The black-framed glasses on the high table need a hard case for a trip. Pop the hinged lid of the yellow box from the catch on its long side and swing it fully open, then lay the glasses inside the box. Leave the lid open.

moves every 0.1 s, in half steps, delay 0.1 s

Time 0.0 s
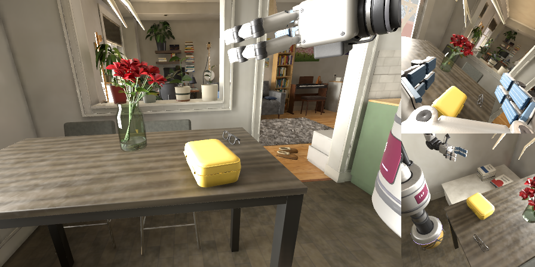C518 R524486345442507581577472558120e580402302

hold
R500506504497502497500
R502514512491504493500
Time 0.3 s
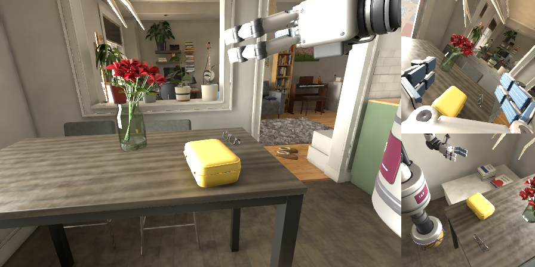C518 R524486345442507581577472558120e580402303

R503526525482506487500
R505536535474508482500
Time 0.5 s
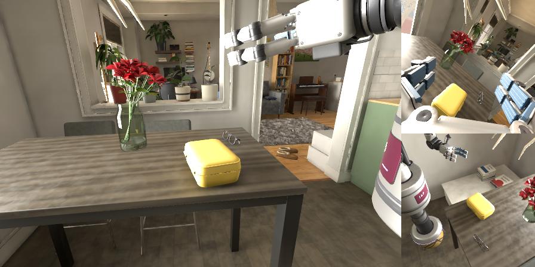C518 R524489347444514582577472557120e581400305

R506542538467510480500
R506544538465510481500
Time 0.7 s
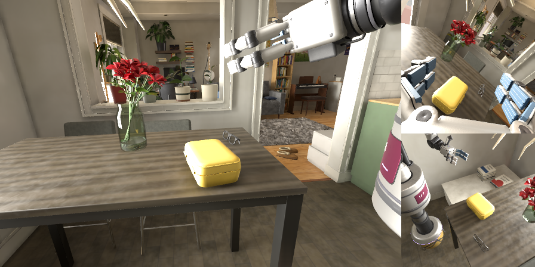C518 R524492350447523582577473558120e582399307

R506546538463510482500
R505548541463510482500
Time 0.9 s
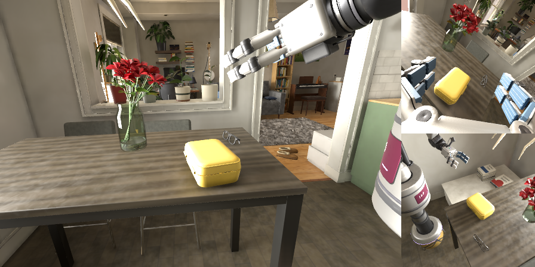C518 R525496354452536580578475558120e584397311

R505546541462510484500
R505546541461510487500
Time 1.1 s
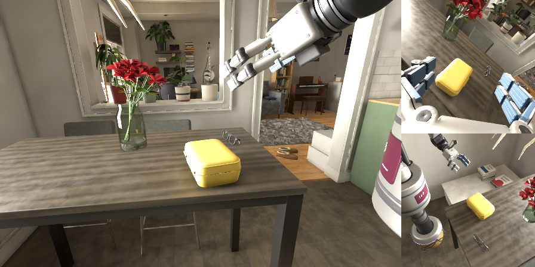C518 R525502359459552575578479558120e586394318

R507546540460508490500
R507546540460508490500
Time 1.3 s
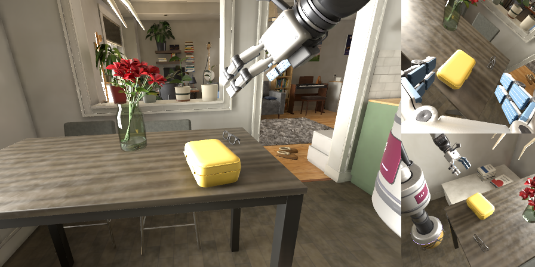C518 R526506362462561570579482558120e586394321

R507546540460508491500
R504546539459506494500
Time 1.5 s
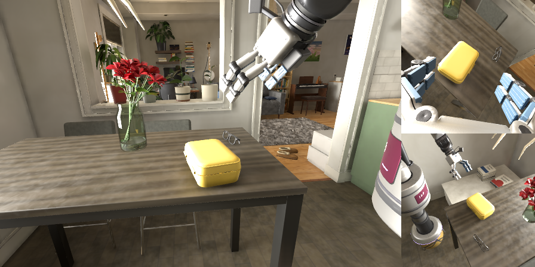C518 R526511367466571562581488558120e587393326

R504546539459506499500
R505546541460506500500
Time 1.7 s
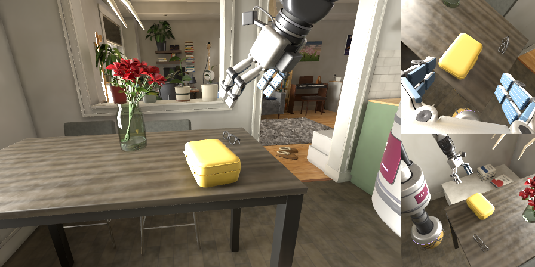C518 R527515370469580552582494558120e588393331

R507546540458506503500
R506546538459504505500
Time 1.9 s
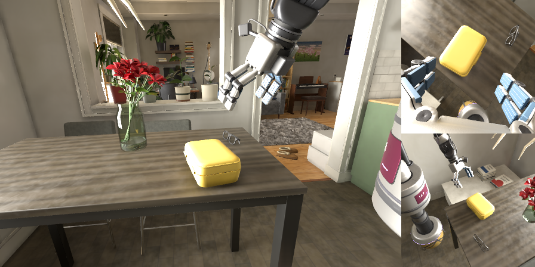C518 R527520375470586541583503556120e587394337

R504544539460504509500
R505544536461504510500
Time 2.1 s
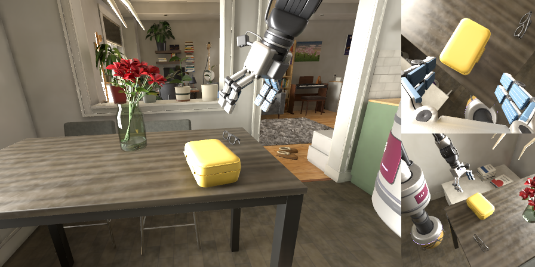C518 R528526379468591526584515553120e586396346

R503542537461502515500
R503540537462502519500
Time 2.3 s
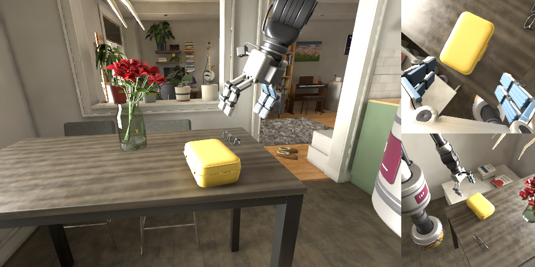C518 R528529382465592517584522550120e586397350

R502538538465504522500
R503538535466504524500
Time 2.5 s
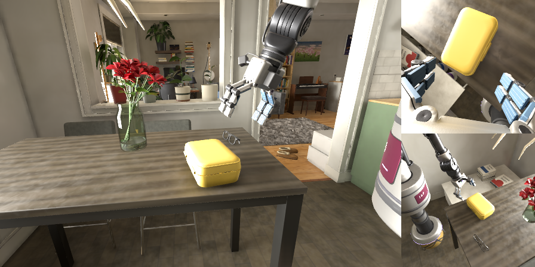C518 R528533386459591505582534546120e585401358

R503536535469504525500
R503536535469504527500
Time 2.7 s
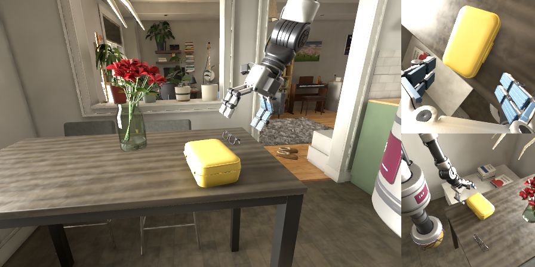C518 R529538390450586493578549538120e585408371

R502536533473504530500
R502536533473506531500
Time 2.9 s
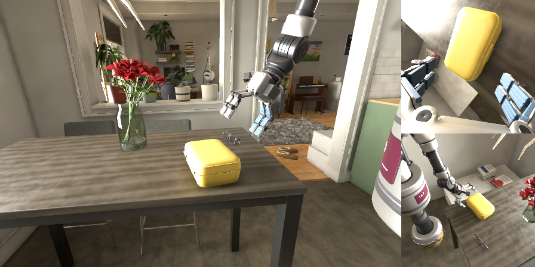C518 R529540393444582487575557533120e586410375

R502534533477506535500
R501532532479506536500
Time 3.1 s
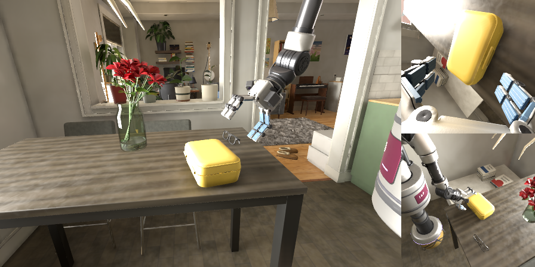C518 R529544396435573481569568526120e587417384

R501532530481506535500
R501530530485506534500
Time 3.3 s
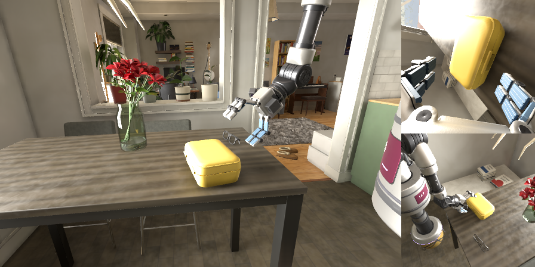C518 R529547399426563478560577520120e588425392

R503526525490506530500
R503518518494504524500
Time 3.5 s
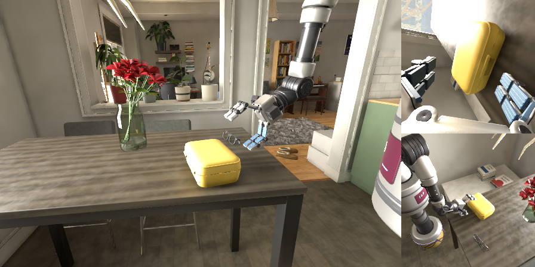C518 R529550402419553476551585515120e590434398

R502510510497504514500
R500504504498502505500
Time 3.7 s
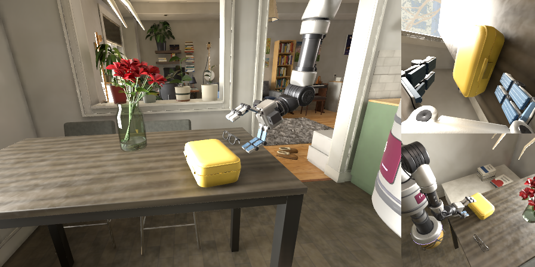C518 R529552404415546477545589513120e592441402

hold
hold
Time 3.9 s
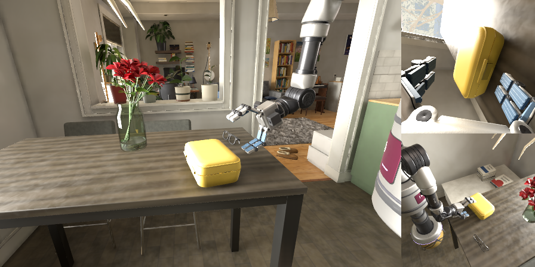C518 R529552404414545477544589512120e592443403

R497500499
R482506492
R466514483
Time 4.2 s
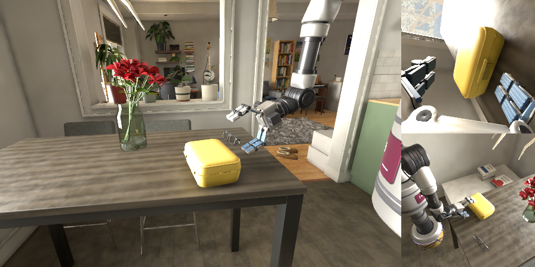C518 R529552404414545477544589512120e592443403

R452518475
R450518476
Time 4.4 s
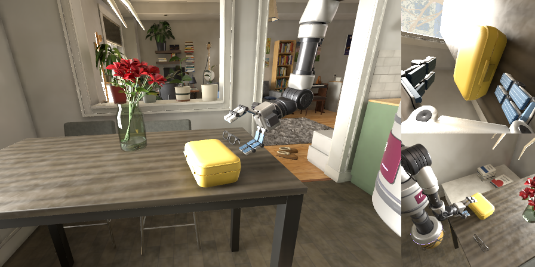C518 R526553403414545477544589512120e589444402

R457514482
R470508488
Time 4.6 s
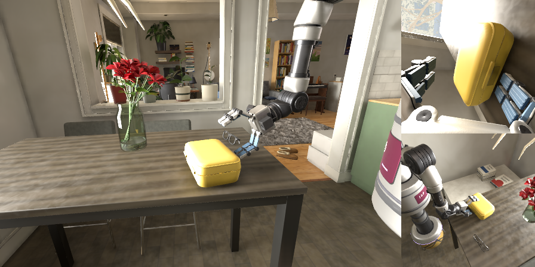C518 R521555400414545476544589512120e585445400

R483500494
R490492497
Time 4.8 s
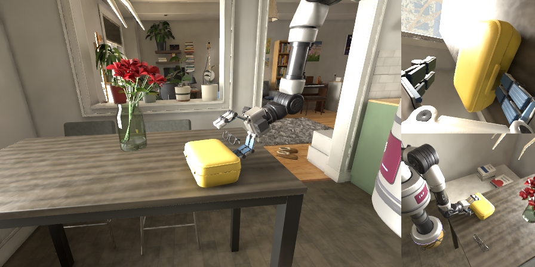C518 R517556399414546477544589512120e583446399

R496484500
R497476499
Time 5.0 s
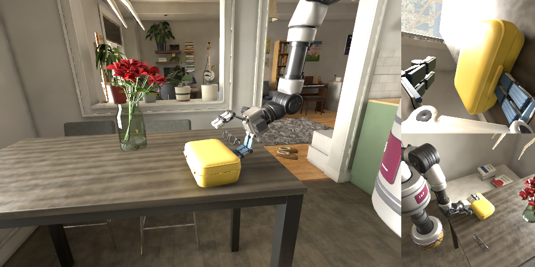C518 R516555399414546477544589512120e582446398

R497468499
R496462500
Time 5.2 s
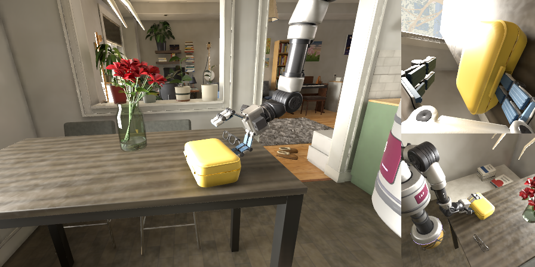C518 R516553398414546477544589512120e582444398

R490456497502498495500
R483448496503500490500
